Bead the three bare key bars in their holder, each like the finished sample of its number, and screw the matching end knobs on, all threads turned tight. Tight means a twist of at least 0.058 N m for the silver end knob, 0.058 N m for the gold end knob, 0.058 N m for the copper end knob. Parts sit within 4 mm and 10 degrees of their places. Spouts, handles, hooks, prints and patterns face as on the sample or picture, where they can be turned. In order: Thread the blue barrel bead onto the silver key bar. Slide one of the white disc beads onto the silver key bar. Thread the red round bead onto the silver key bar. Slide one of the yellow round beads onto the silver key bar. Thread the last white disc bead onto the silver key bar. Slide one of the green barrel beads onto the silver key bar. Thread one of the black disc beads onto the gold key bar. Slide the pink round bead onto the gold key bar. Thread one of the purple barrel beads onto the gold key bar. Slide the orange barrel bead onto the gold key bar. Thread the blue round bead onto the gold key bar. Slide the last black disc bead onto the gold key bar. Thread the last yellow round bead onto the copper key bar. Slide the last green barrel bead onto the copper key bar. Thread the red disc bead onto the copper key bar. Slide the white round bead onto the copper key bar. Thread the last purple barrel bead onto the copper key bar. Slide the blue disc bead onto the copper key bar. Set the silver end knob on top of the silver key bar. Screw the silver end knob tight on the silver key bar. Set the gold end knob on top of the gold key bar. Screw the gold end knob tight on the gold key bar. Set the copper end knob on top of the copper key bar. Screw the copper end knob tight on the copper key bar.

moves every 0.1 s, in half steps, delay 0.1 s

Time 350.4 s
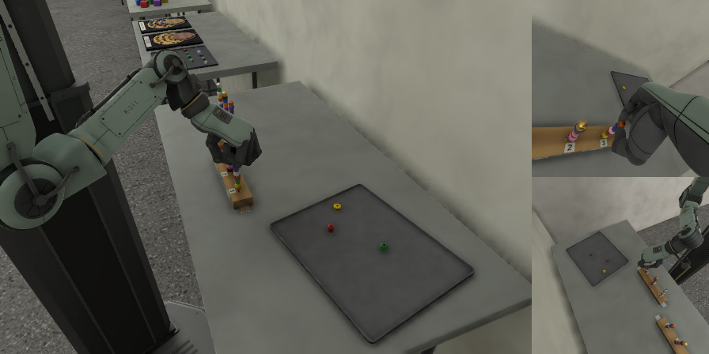C537 R484620424500600501596500471003t520539629i524568631m508554576r487551567e414575351

R496502501498552502500
R498500502498532502500
hold
R500500502
hold
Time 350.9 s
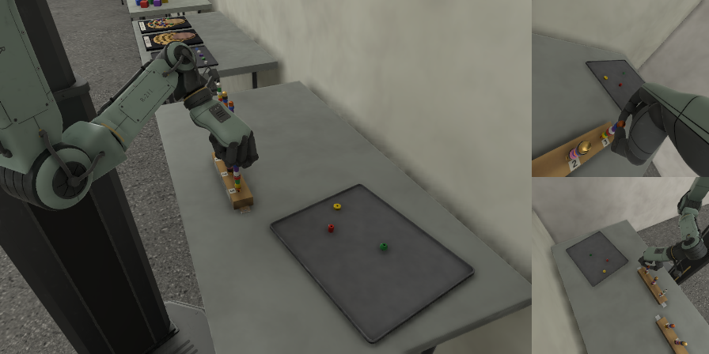C537 R484620424500600500581500442003t521539629i524568631m508554576r487551567e420576362

hold
hold
Rt503511495i502491495
Rt499500500i500499500
Rt500499500i500501500
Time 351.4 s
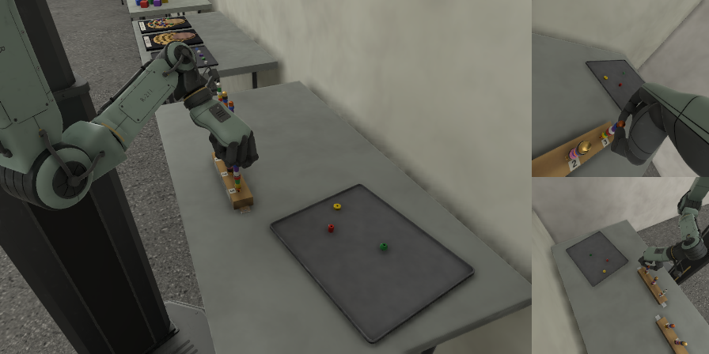C537 R484620424500600500581500442003t521539629i524568631m508554576r487551567e420576362

hold
Rt501499500i500501500
Rt501498500i500501500
Rt500497500i499503500
Rt500498500
Rt500500499m500500501r500499501
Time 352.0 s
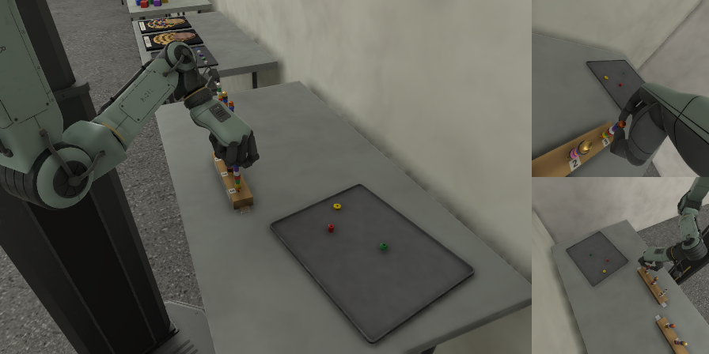C537 R484620425500600500581500442007t521536629i524571631m508554576r487551567e420576362

Rt501502500i500502500m500499506r500498506
R500498500500492500500t501503499i500501499m500500507
R500496498500478500500t501502500m500500507r500499507
R502498498500456500500t500502500m500500507r500499507
R502498500500434500500t500501500m500498505
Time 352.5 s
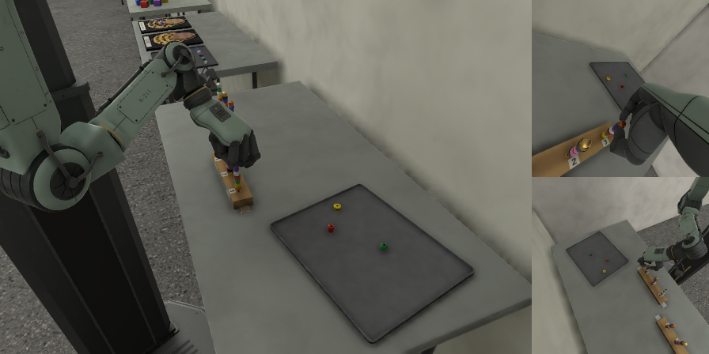C537 R484620425500600500586500448006t522538629i524574631m508554583r487549573e419576360

R502500500502424500500m500499504
R502500498502428500500
R502498500502434498500t500501500
R502498502502440498500
R502500500502446498500
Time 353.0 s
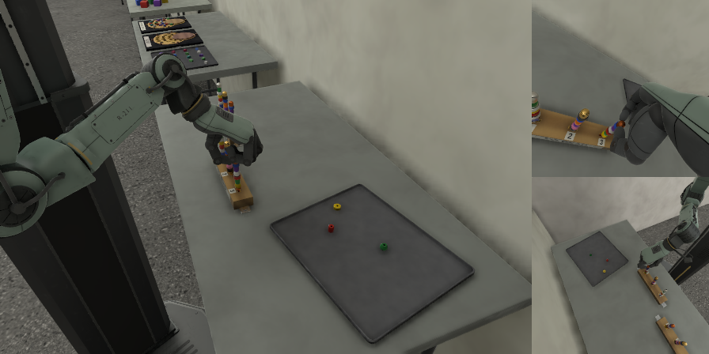C537 R484620425499600499599501510005t522538629i524574630m508552589r487548579e409574346

R504500501502450500500
R504500501502450500500t500501499
R502498502502452500500
R502498502502452500500
R502500502500452500500t500502499
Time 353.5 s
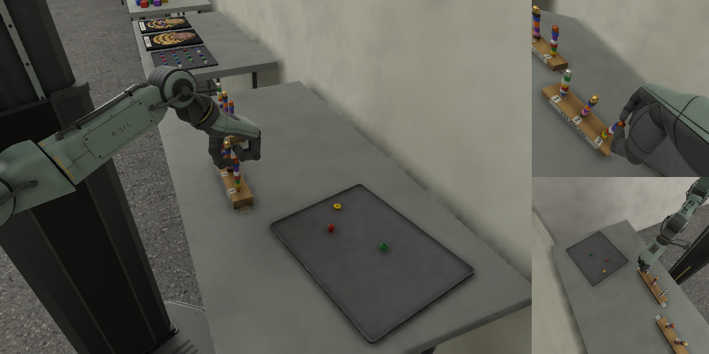C537 R485620425500600500583501556005t522538629i524574630m508552589r487548579e401572345

R502500502500454500500
R502500502502452500500
R502500502502448500500
R502500502500444502500
R502500502500442502500t499502499
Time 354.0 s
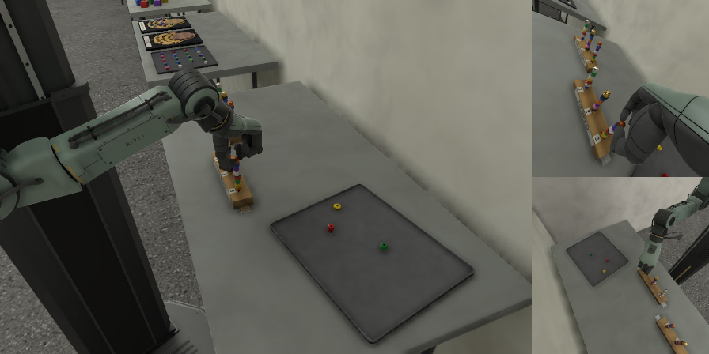C537 R485620426501600500553500585005t523539629i524574630m508552589r487548579e401573352

R501500504500436502500t499502500
R501500504500430502500
R502498502500448502500
R502498502500478502500
R500500502t499502499
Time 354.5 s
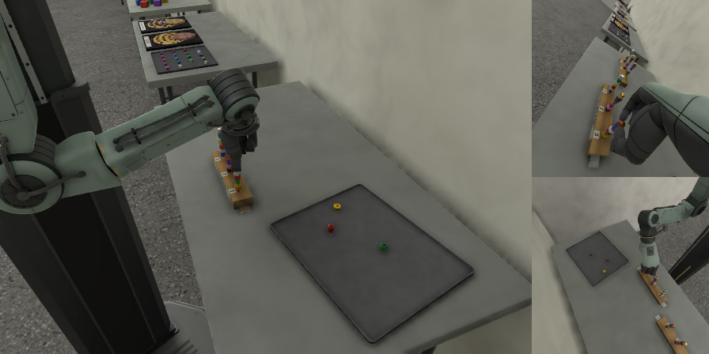C537 R485620426501600500495500600005t522539629i524574630m508552589r487548579e413576361

Rr500500501
Rt500500499i500496500
Ri501495500
Ri501495500
Ri501495500
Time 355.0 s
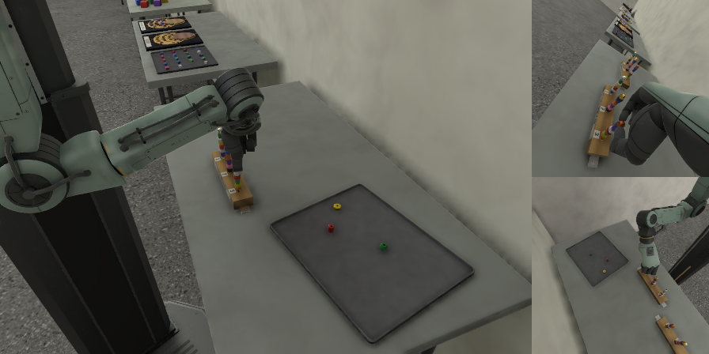C537 R485620426500600500493500600004t522538629i524571631m508552589r487548580e414576362

Ri500498500
Rt501506498i501496498m500500499r500500499
Rt502514494i502490493m500500497r500500497
Rt502520490i503484489m500500496r500500496
R500504500500510500500i503484489m500500496
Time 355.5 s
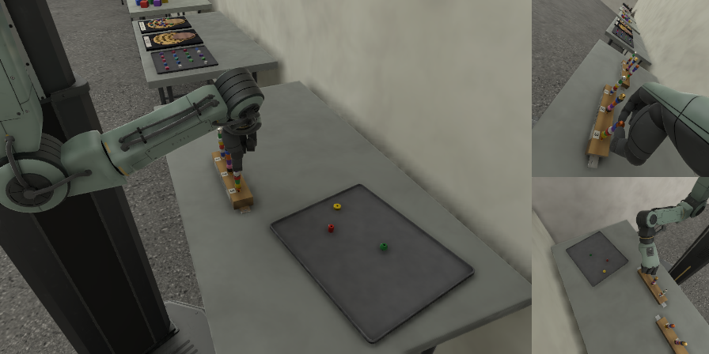C537 R485620426500600500493500600002t522539629i525568631m508552588r487548578e414576362

R500510498500526500500t502520490i503482489m500500496r500500497
R500512498500544500500m500500496r500500497
R498510498500556500500m500500496r500500497
R498510498500562500500t504520490m500500496r500501497
R498510498500562500500
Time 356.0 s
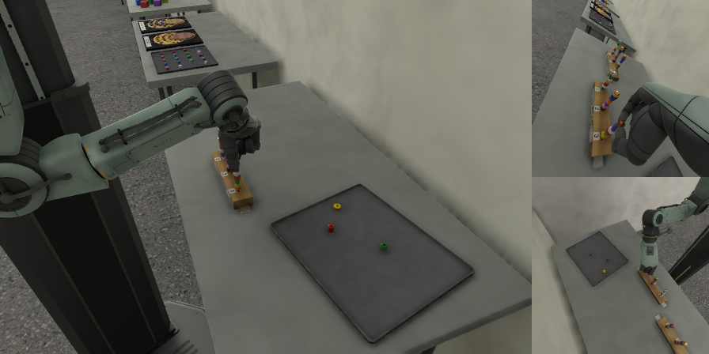C537 R485620426500600500517500599002t520539629i525568630m508552582r487549573e407575358

R498508498498556500500m500500497r500501497
R496508497498550500500
R496508499500550500500m500501498r500501497
R496510499500550500500
R496510499498550500500
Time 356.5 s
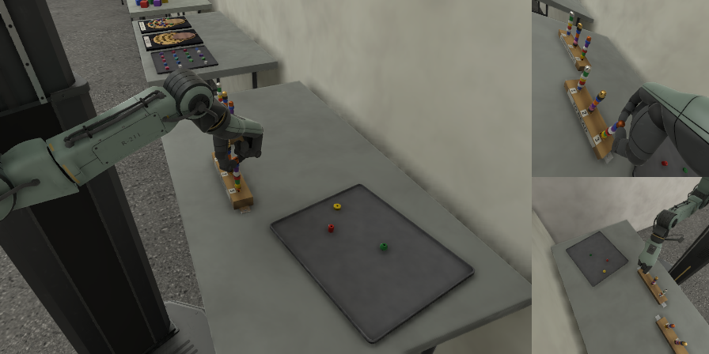C537 R485620425500600500564500577002t520539629i525568630m508553577r487550569e400573349

R496508499498548500500t507520490m500501499r500501499
R496508499498548500500
R496508499498548500500
R496508499498552500500
R496508501498556500500
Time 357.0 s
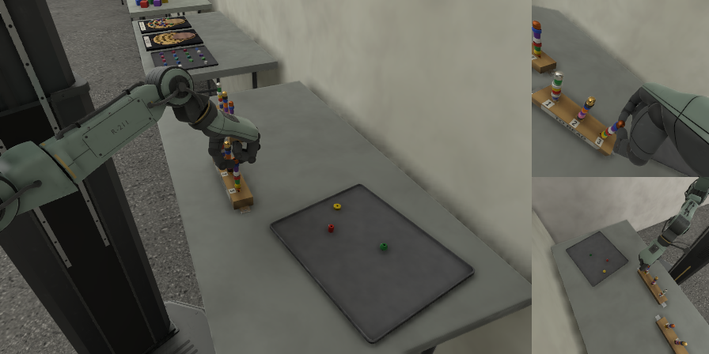C537 R485620425500600500593500537002t517540629i525568630m508554575r487551567e404573344

R495508503498558500500
R495508505498560500500
R495506507498568500500t511519490i503484491
R495506509500576500500t509518491i503484491
R494502511498570500500
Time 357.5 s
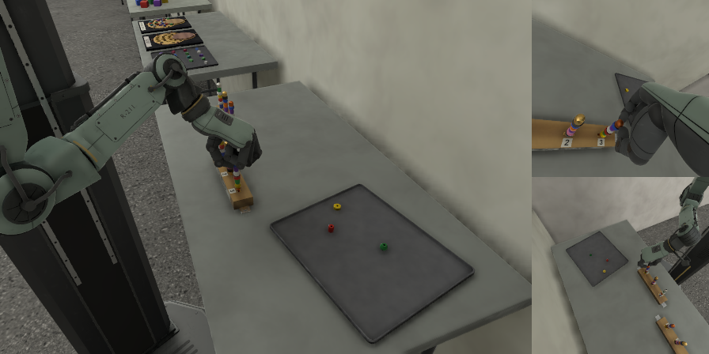C537 R484621423500600500599500488000t515542628i525566629m508554575r487551567e413575350

R498496514498554500500
R500492514498534500500
R500492514500516500500t509513494i503483490
R500494514500504500500
hold
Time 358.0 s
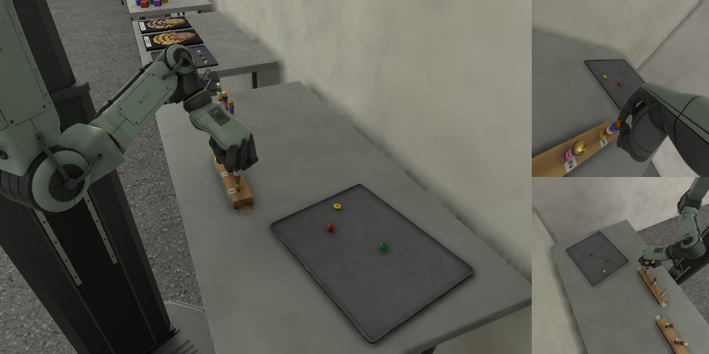C537 R483621423500600500581500441000t516550625i526564630m508554575r487551567e419576360

Rt509513493i504482489
R499500504500500500500
hold
Rt508514492i504482489
hold
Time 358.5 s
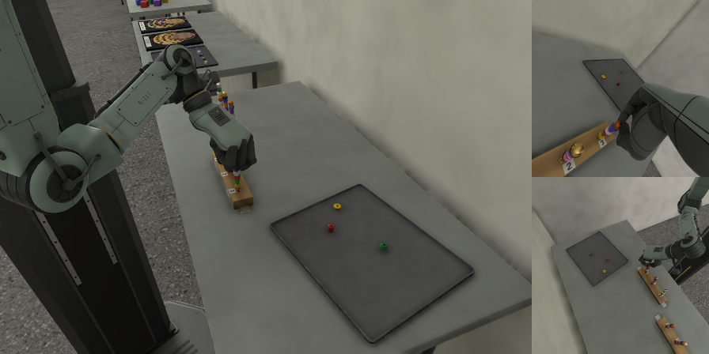C537 R484621422501600500581500441000t517551627i525561630m508554575r487551567e419576360

Rt508513492i504484490m500500501r500500501
Rt507506496i502492494m500500502r500499504
Rt504495500i499505499m500498509r500499507
Rt503488502i499513501m500500509r500497510
Rt503487503i498513502m500500507r500498508
Rt504488503i499508502m499500506r500499505
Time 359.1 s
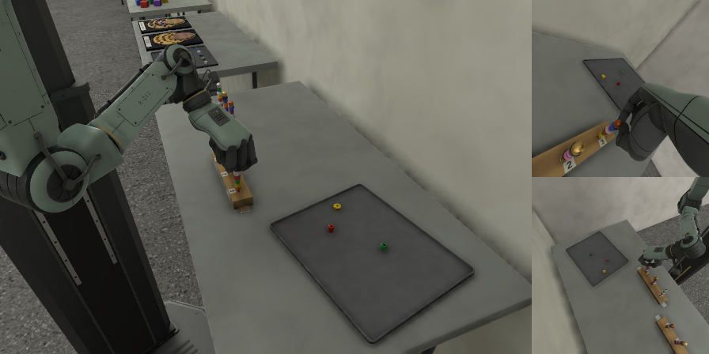C537 R483621422500600500581500441000t518550626i526564629m508553581r487550573e419576360

Rt506492502i499502500
Rt506496501
R502500502500496500500t504499500m500500501
R501494506500480500500t502501500
R502492510500462502500t499503499
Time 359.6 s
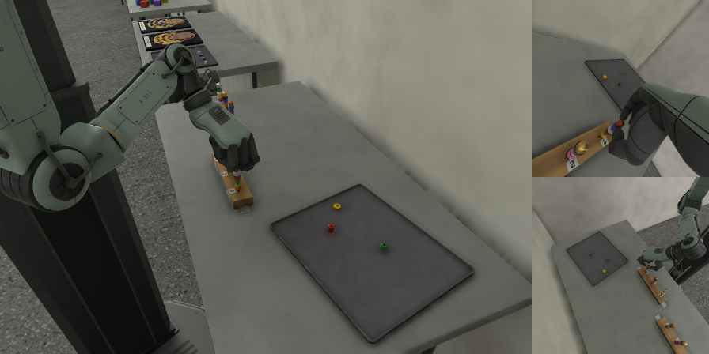C537 R484621423500600500581500442010t524535630i524575631m507553589r487548579e419576360

R503496509500440502500t498503499
R502500502500426500500
R500500498500426498500t499502500
R500498498502434498500
R502500500502438498500
